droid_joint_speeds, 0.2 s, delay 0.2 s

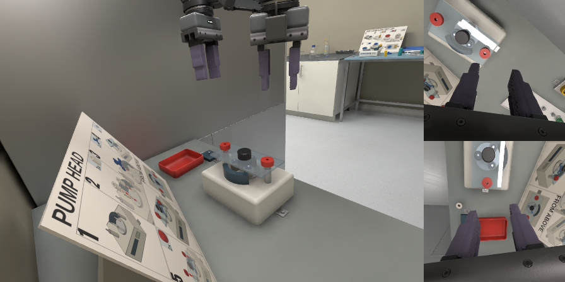R joints 33 -11 -3 66 -7 -94 90, 620 -92 1130, 8 14 -99, 96 25 12, 42. L joints 32 -10 -9 65 -21 -99 60, 584 80 1110, 0 -1 -100, -45 90 0, 42. Torso joints 720. Base. Camera 963 338 1199, -55 -73 -41, -76 64 -12

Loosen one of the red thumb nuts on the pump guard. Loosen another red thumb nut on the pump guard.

[0.17, 0.02, -0.06, -0.31, -0.38, -0.03, -0.56, 0.55, 0.24, 0.03, 0.08, -0.37, -0.72, 0.16, -1.08, 0.56, 0.000, 0.000, 0.000, 0.00]
